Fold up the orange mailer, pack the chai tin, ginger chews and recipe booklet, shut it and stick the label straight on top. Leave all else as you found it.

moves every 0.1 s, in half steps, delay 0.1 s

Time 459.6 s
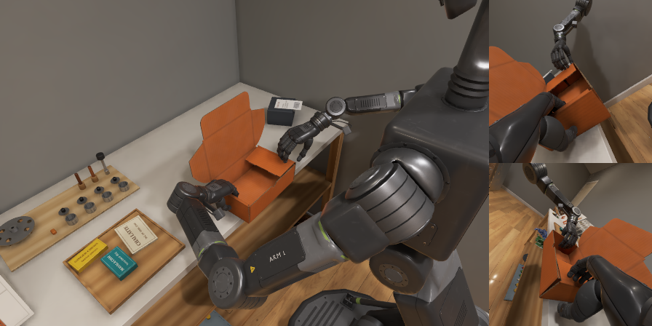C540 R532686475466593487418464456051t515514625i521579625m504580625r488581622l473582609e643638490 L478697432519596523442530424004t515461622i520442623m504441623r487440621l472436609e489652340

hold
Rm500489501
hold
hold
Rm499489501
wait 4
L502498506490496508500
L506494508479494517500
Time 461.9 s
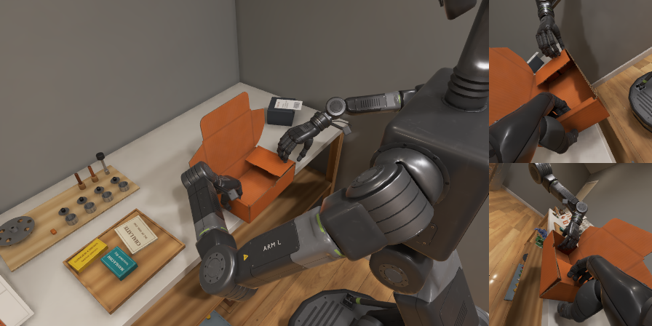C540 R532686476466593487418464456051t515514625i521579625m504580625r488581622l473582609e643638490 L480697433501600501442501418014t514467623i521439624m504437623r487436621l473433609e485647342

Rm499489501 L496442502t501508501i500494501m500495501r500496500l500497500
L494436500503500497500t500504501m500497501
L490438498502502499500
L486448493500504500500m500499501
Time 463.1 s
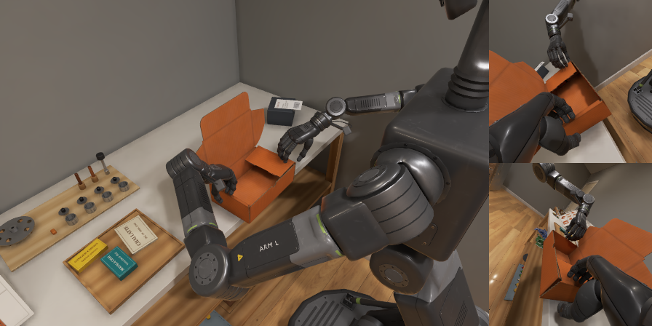C540 R532686475466593487418464455051t515514625i521580625m503581625r488581622l473582609e643639490 L475682429503600504438505422027t515475624i521432624m504433625r487431621l473429609e481643340

Lm500498501
Li500498501
hold
L496512502t500503500i500494502m500495501r500497500l500497501
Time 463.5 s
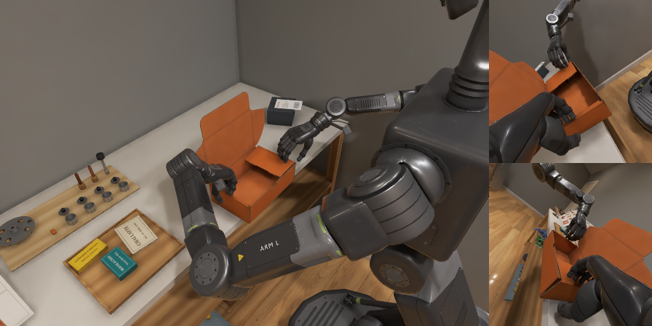C540 R532686475466593487418464456051t515514625i521580625m504581625r488581622l473582609e642639490 L475682430503600504438505422027t515475624i521433625m504432625r487431621l473429609e481643340

Rm500487501 L496500500i500493502m500494501
L493490499t500504500i500492501m500493500r500497500l500497500
L494482500t500504500i500491500r500496500l500496500
L498476505502500504500t500502500i500499499m500499500r500498500l500498500
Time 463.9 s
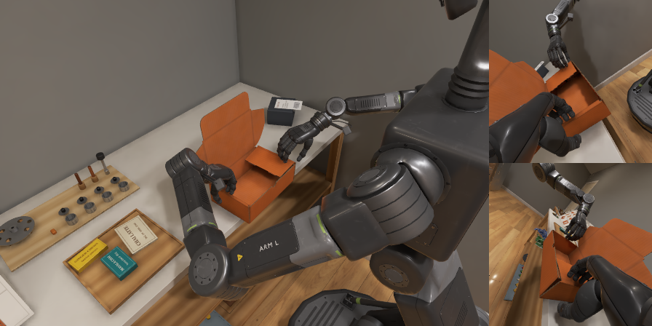C540 R532686476466593487418464456051t515514625i521580625m504580625r488581622l473582609e643639490 L475681429503600503438504422038t515478624i521425626m504426626r487428621l473426609e480642340

L502480510504500505500t500505500i500498499m500498500r500495500l500495500
L504488516505500507500m500498500
L507494523506500508500t500506500i500496500m500495500r500494500l500494500
L511498528506500510500t500503500i500498500m500497500r500497500l500497500
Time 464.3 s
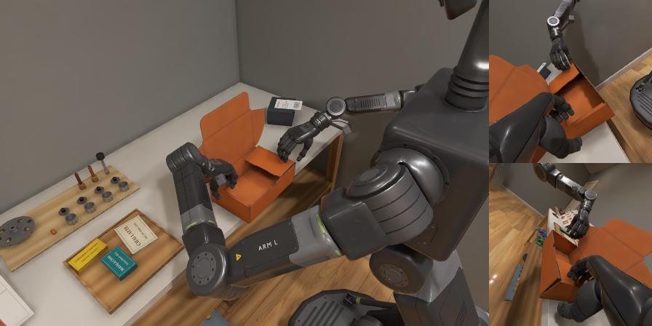C540 R532686476466593487418464456051t515514625i521580625m504580625r488581622l473582609e643638490 L475677431499600506438504422045t515483624i521423625m504423625r487422621l473420609e480641340

L512500530509500511500t500505500i500495500m500495500r500495500l500495500
L512502530509500511500t500503500i500497500m500498500r500498500l500498500
L513502531509500511500t500506500i500494500m500494500r500495500l501497500
L513502531509500511500t501503500i500498500m500497500r500498500l500498500
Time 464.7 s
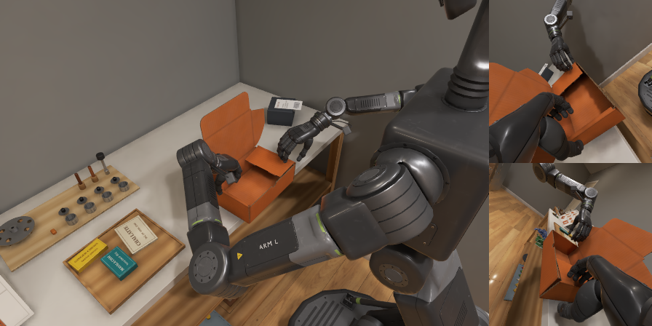C540 R532686476466593487418464456051t515514625i521580625m504580625r488581622l473582609e643638490 L478677437490599512438503422055t514488624i521418625m504418625r487418621l473415609e481643341

L513502531509500511500t501506500i500495500m500494500r500494500l500497500
L512502530509498511500t500503500i500497500m500497500r500497500l500497500
Rm499487500 L515502531509500511500t500506500i500494500m500494500r500493500l500494499
L512502530509500511500t500503500i500497500m500497500r500497500l500497499
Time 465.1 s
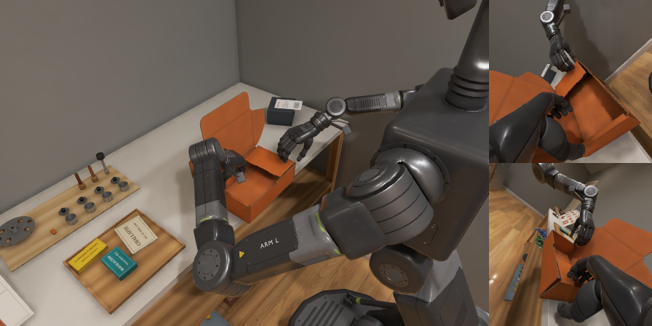C540 R532686476466593487418464456051t515514625i521580625m504580625r488581622l473582609e643638490 L481677443482597519438503422066t515493624i521413625m504413625r487412621l473411609e483645343

L512502530509500511500t500506500i500494500m500494500r500494500l500495498
L513504531510500513500t500504500i500497500m500497500r501497500
L513506531510500513500t500506500i500494500m500494500r501494500l499493497
L512514530509500511500i500497500m500497500r500497500l499496498
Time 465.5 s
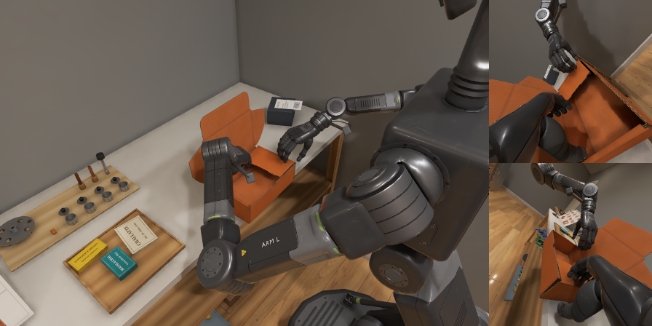C540 R532686475466593487418464455051t515514625i521580625m504580625r488581622l473582609e643639490 L484677449473593525437503422078t515500625i521407626m504407626r488406621l473406608e485647345

L510536524508500508500t500504500i500496500m500495500r500495500l499495498
L508556518505500507500r500497500
L502570510i500498500
L498568505t500501500
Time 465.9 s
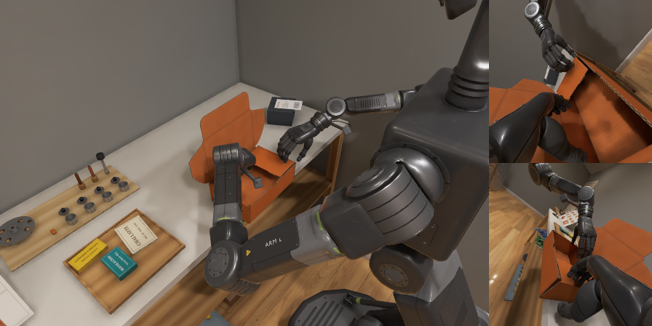C540 R532686475466593487418464455051t515514625i521580625m504580625r488581622l473582609e643639490 L486685453468590529437503422088t515504624i521402626m504401626r488401621l472402606e488651346

L497556503
L499542503
L499536503
Rm500487501 L498536501
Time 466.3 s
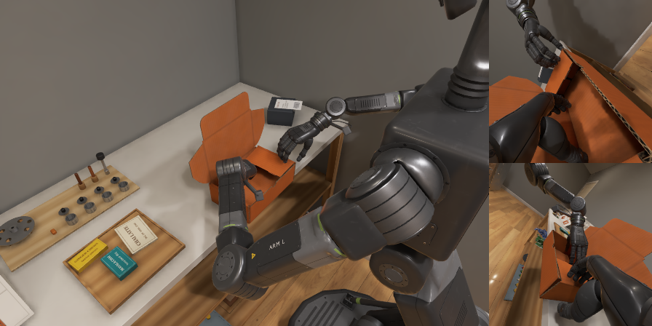C540 R532686475466593487418464455051t515514625i521580625m504580625r488581622l473582609e643639490 L486695453467590530437503422089t515505624i521401626m504401626r488401621l472401605e491654346

L497532503
L497530503
hold
L498508501
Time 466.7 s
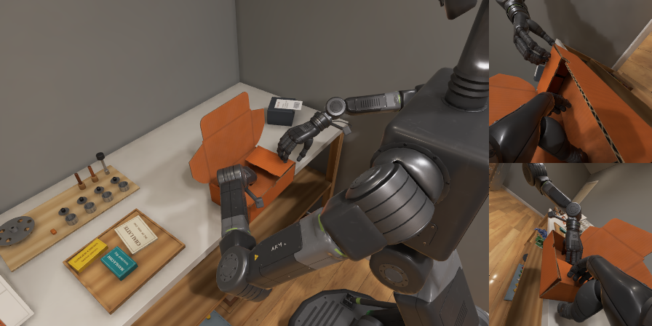C540 R532686476466593487418464456051t515514625i521580625m504580625r488581622l473582609e643639490 L486702453467590530437503422090t514506624i521401626m504401626r488401621l472401605e493655346

Lt501499500
hold
Rm500486500 L496510502t501498500
L496514502
L496520502t502498501
L496526502
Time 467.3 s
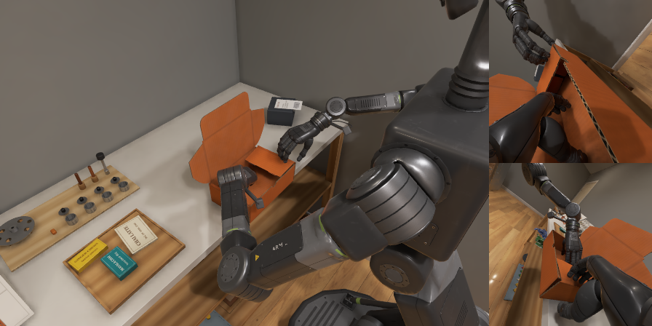C540 R532686476466593487418464456051t515514625i521580625m504581625r488581622l473582609e642639490 L486702453467590530437503422090t514506624i520401625m504401626r488401621l472401605e493655346

L496528500t503497501
Lt503496501
R504540505 Lt504495501i502500500
Li503500500
Lt505494502
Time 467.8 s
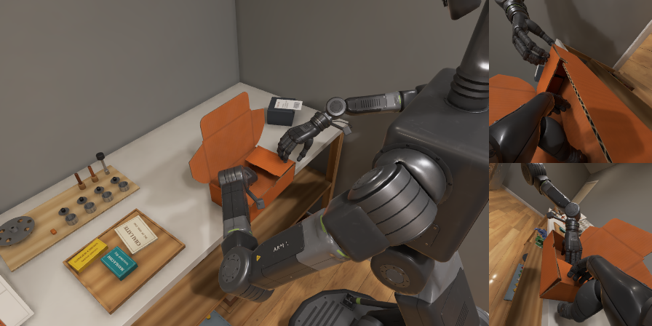C540 R532686476466593487418464456051t515514625i521580625m504580625r488581622l473582609e642639490 L486702454467589531437503422091t513507624i520402625m504401626r488401621l472401605e493656347

R507536506m500485500 L494528500
R507520506 L496532500t506493502i503500500
R504508509497498488500t500498500i500503500m500488500r500502500l500503500 Lt506493501i503500500
R491510519491494499500 L495534498t504495501i502501500
R479516528485488511500t500497500m501490498r500503500 Lt502491502i501503501m500502500
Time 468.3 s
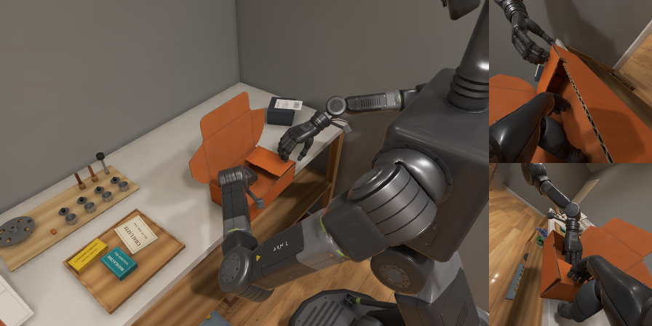C540 R532685476467593486418464455052t515513625i521581625m503578627r488582622l473584609e641639490 L486702454467589531437504422091t514508624i520402625m504401626r488401621l472401605e493656347

R474518537481486517500t500496500i500503500m500497499r500504500l500503500 Lt502488502i501504501m500503500
R471516534480488519500t500498500i500501500m499499499r500501500l500501500 Lt502491502i501503501m500502500
R469514519483492518500t500497500i500503500m499503500r500502500l500502500 Lt503492502i502502501
R466510501486494514500t500500499i499500500m499503500r500499500l500499500 Lt503493502i502501501m500499500
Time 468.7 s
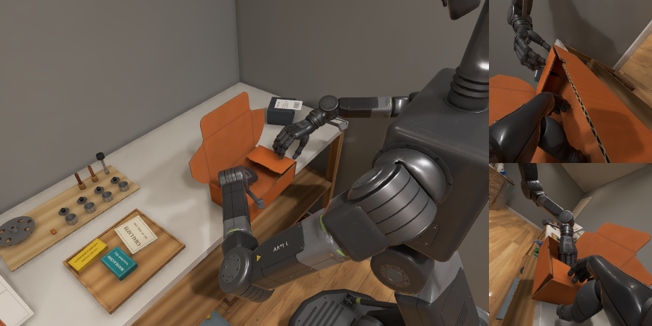C540 R528686480458586472427449454054t515510625i521584625m504574625r488585622l472587609e636646487 L487702454467589531437504422090t512508624i519403625m504403626r488401621l472401605e493656346

R464504480491496510500t500501500i500499500m500505501 Lt503494502
R464500470497498503500
R472504475506500489500t500501500m500504500l500499500e486488512 Lt503490502i502503500m500501500
R481508484514500477500m500503500r500499500e485470528 Lt503485503i502505501m500502500
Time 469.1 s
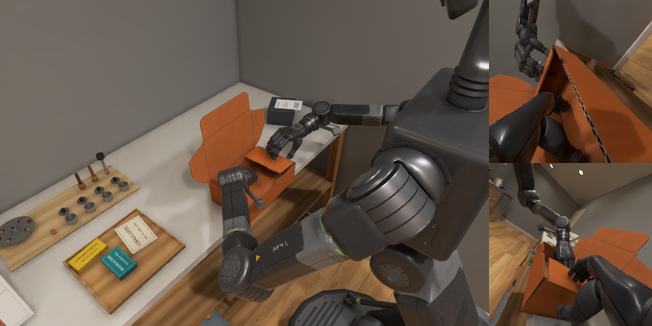C540 R521686476453581465433442455056t515510625i521583625m504580625r488584622l473586609e629650484 L487702454468589531437504422091t512508624i519403626m504403626r488401621l472401605e493656346

R486510493519500473500e482462531 Lt503482503i502507501m500503500
R487514495520498470500r500497500l500498500 Lt503484502i502506501
R488516498521498467500t500507500i500497500m500498500r500494500l500494500 Lt504486502i502506501m501500500
R491518499522498469500t500508500i500496500m500497500 Lt505491502i502505501m500499500
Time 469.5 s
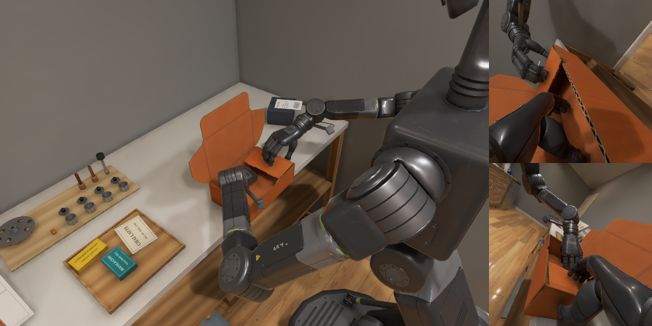C540 R519689474471593478423463447057t515511624i521583625m504582625r488582622l473584610e623642491 L486702454467589531437504422087t510505624i519402625m504405626r488401621l472401605e493655346

R493520503519494473500 Lt505493502i502503501m500498500
R490522508516486476500r500499500 Lt505494501m500498500
R487522512512476482500 Lt505496501i502502501m500498500
R486522514509468485500
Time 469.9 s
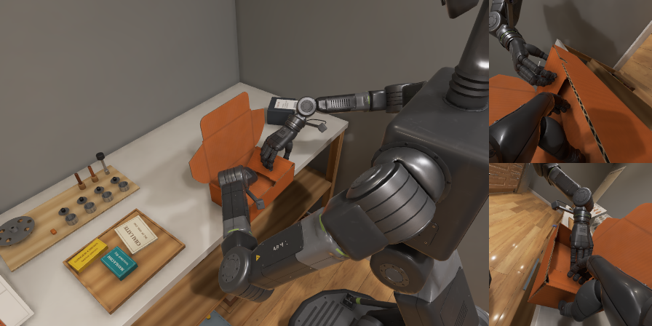C540 R519693475489599489423485438047t515518624i521579625m504580625r488579622l473579609e614639492 L486702454467589531437504422088t510506624i519402625m504403626r488401621l472401605e493656346

R489520515508470488500t500505499i500495500m500495500l500495500 Lt505497501i502501500
R491516515507478491500
R496514510508488492500m500495500r500499500l500496500 Lm500499500
R499514507506494493500t500504500i500496500m500496500r500499500l500497500 Lt505497501
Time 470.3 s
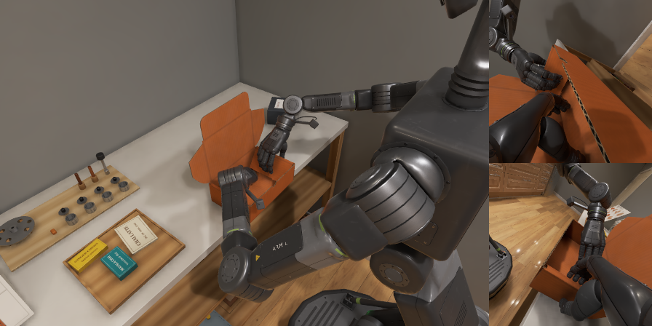C540 R517696478498600494435494424039t515522624i521576626m504576625r488578622l472575609e605638492 L487702454467589531437504422089t510506624i519402625m504403626r488401621l472401605e493656346

R500514506506498493500i500496499m500496500l500497500 Lt505498501
R498512505504498494500t500503500i500496499m500496500r500499500l500497500 Li502500501
R497508503503500497500t500503500i500496500m500496500l500497500
R497504503502500499500t500504500i500496500r500499500l500497500
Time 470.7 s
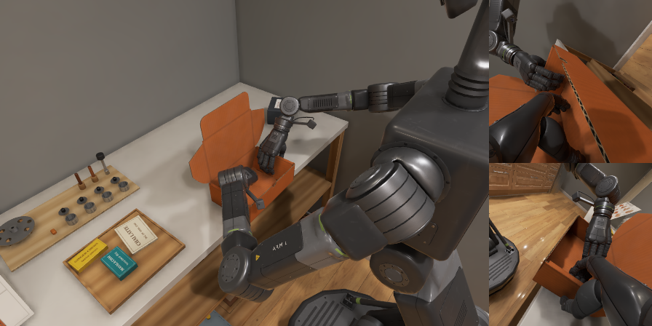C540 R518698478502600497437499423031t515526624i521572625m504572625r488577622l472571609e604638491 L487702454467589531437504423089t510506624i518402625m504402626r488401621l472401605e493656346

Rt500505499i500496500m500496500r500499500l500497500 Lt505497501i503501500
Rt500506498i500495499m500496499r500498500l500497500 Lt505494502i503503501m500501500
Rt500507498i499494499m500495499l500497500 Lt505493502
Rt500507498i499494499r500498500 L494532496t505494502
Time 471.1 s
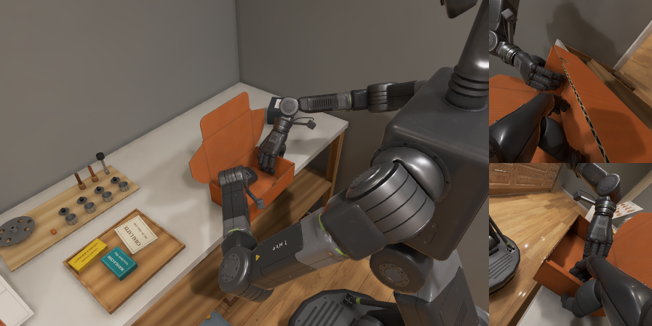C540 R518698479502600498437500423025t515530623i521569625m504570625r488576622l472567609e604638491 L487702454467589531437504422089t510506624i518402625m504402626r488401621l472401605e493656346

R493496503500506504500t501508498i500494499m500495499r500498500 Lt505493502
R489492505499510507500t501510498i500493499r500498499 Lt505491502i503504501m500501500
R492490508494508511500t501512497m500495499r500498499 Lt505489502i503505501m500502500
R495492509490502513500t501514496i499493498m500495499r500498500l500499500 Lt505487502i503506501
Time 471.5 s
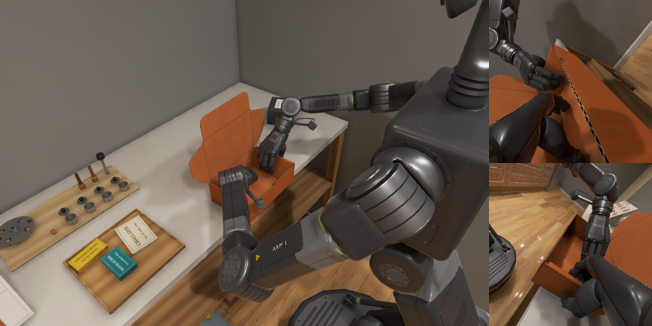C540 R517697479497600496433495426023t516529624i521567625m504568625r488573621l472566609e607639492 L486702454467589531437504422088t509506624i518401625m504404626r488401621l472401605e493656346

R499494509486500514500t501516495i500493498m500494499l500498500 Lt506488502
R501494508483500516500t501517495i500492498 L496532495t506490502i503505501
R502496510479502517500t501518495i500492498m501493498r500498500l501498499 Lt506493502i503504501m500499500
R504496509479500517500t501519494i499491498r500498500l501497499 Lt506495501
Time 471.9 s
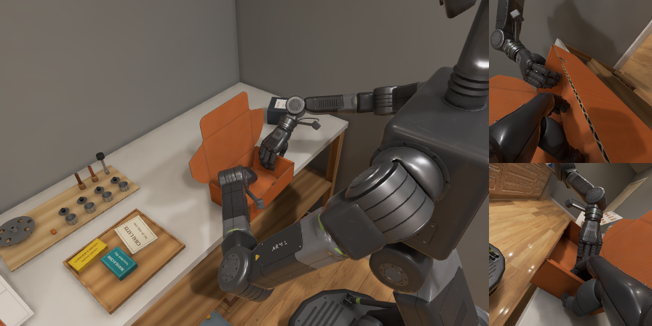C540 R517697480486598484435479427020t516531623i521565625m504567626r488571621l472566610e610642490 L486702454467589531437504422087t509504624i518401625m504404626r488401621l472401605e493656346

R501496508486500512500t501519493m500492497r500497500 Lt506497501i503503501m500498500
Rt501520493i499489497l500497500e507500501
Rt501521493i500488497m500491497r500497499 Lt506498501i503502501
Rt502522492r500497499
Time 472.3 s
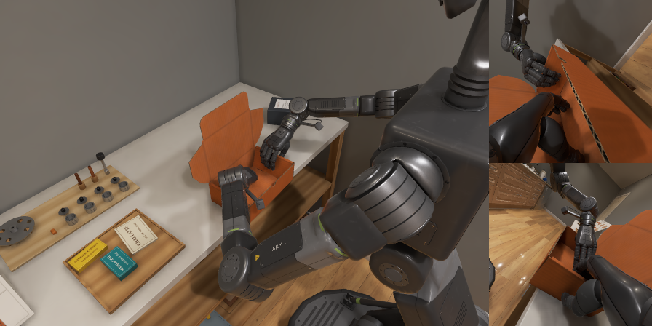C540 R518697480481596478436471428019t516532623i521565625m504566626r488568621l472567610e611643490 L486702454467589531437504422088t508505624i518401625m504403626r488401621l472401605e493656346

Rt502524491i500487496m501490497l501496499 L495532493
Rt502525490i499486495l501495499 Lt506499501
Rt502526490m500489496 Lt506498501
Rt502528489i499485495l500496499
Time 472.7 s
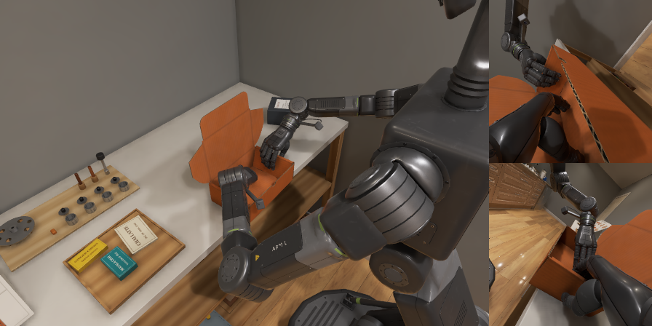C540 R518697480481596478436471428018t516532624i521565625m504566626r488568621l472567610e611643490 L486702454467589531437504422088t508505624i518401625m504403626r488401621l472401605e493656346

Lt506497501
Rt503530487i500484495m501489495r500498500
hold
Rt503531486i499483494m501488495r500497500
R499498503 Lt507498501
Rt503533485r500496499
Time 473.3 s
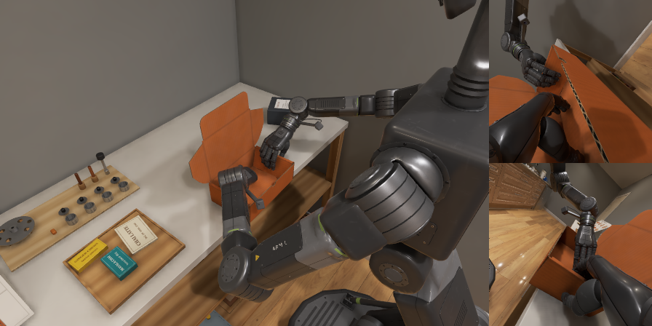C540 R518697480481596478436471428018t515532624i520564625m504566626r488567622l472567609e611643490 L486702454467589531437504422088t508505624i518401625m504403626r488401621l472401605e493656346

hold
Lt506499501
R497498503502502499500 Li503501500m500499500
R496498500507502495500
R495500498511502491500
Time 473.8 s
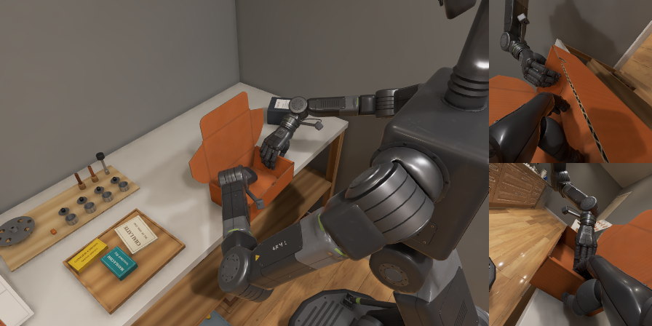C540 R518697480482597481436474428018t515532624i520564625m504565626r488567621l472566609e611642490 L486703454467589531437504422088t508505624i517401625m504402626r488401621l472401605e493656346

R493500499513502488500
R492500497511502489500t502527489i500486496m500489496r500498500
R492502497511502489500t502522492i500489497m500491497r500499500 L495534493
R491502495512500487500t501511497i500495499m500496499l500499500 Lt507499501
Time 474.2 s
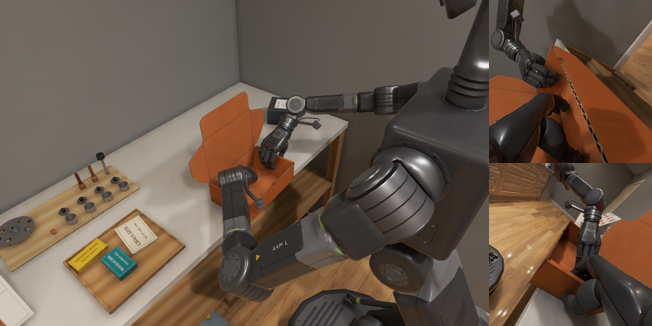C540 R517697480490599489434485426018t515531624i521563625m504564625r488566621l472564609e609640491 L486703454467589532437504422089t508505624i517401625m504402626r488401621l472401605e493656346

R491504495512500487500t500502499i499500500m501500500l500501500
R491504495513500488500t500501499i500502500m500502500r500501500l500502500
R491504495513500488500t500503499i500501500m500501500r500501500
R495502498504500494500t500503499i500501500m500501500r500502500l500502500
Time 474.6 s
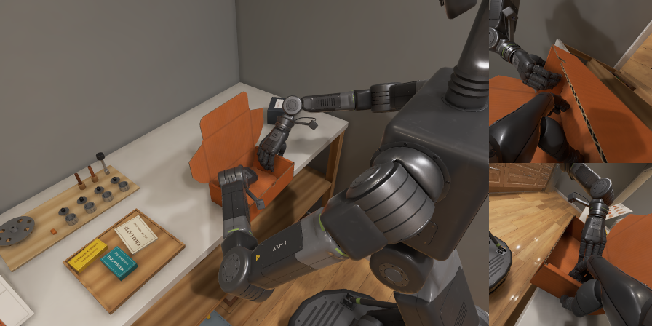C540 R517697479498600498433498426023t515527625i521565625m504566625r488566621l472566609e606638492 L486703454467589532437504422089t508505624i517401625m504402626r488401621l472401605e493656346

R499500503493500505500t500503500i500501500r500500501l500500501 Lt507498501
R503500507486500512500t501517496i500494499m500497499r500494500l500496500
R505500511483500516500t503529490i500486496m500492497
R505500511479500517500t504537484i500481493m500489496r500494498
